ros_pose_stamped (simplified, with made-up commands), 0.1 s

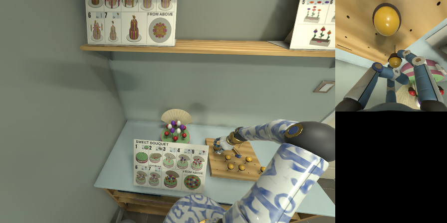R 537 -121 910, 28 18 -94, -15 98 15, 36, tips 0 28 103, 23 12 151, -22 11 151. Base. Camera 24 161 1628, 76 10 -64, 12 -99 0
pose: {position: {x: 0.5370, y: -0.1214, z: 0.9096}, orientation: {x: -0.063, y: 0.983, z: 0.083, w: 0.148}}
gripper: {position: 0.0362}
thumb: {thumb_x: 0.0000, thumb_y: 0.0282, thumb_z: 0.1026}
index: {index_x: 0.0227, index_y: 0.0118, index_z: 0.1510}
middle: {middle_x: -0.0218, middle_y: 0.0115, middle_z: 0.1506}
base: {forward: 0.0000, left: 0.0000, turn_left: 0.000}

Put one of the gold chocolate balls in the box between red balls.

pose: {position: {x: 0.5380, y: -0.1203, z: 0.9223}, orientation: {x: -0.063, y: 0.984, z: 0.083, w: 0.148}}
gripper: {position: 0.0213}
thumb: {thumb_x: 0.0000, thumb_y: 0.0286, thumb_z: 0.1029}
index: {index_x: 0.0171, index_y: 0.0104, index_z: 0.1498}
middle: {middle_x: -0.0152, middle_y: 0.0099, middle_z: 0.1489}
